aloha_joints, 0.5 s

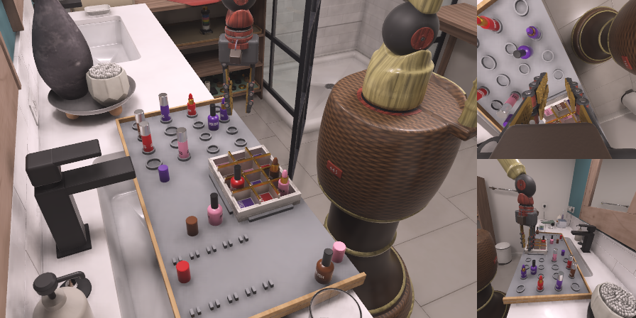R joints 23 -4 33 112 1 39 100, 424 -159 130, 0 1 -100, -83 56 0, 34. Torso joints 247. Base. Camera 874 585 648, -40 -67 -63, -86 52 0
[0.395, -0.075, 0.579, 1.949, 0.020, 0.687, 1.752, 0.26, 0.247, 0.000, 0.000, 0.000]

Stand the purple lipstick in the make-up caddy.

[0.601, 0.001, 0.561, 1.859, 0.007, 0.720, 1.761, 0.26, 0.247, 0.000, 0.000, 0.000]
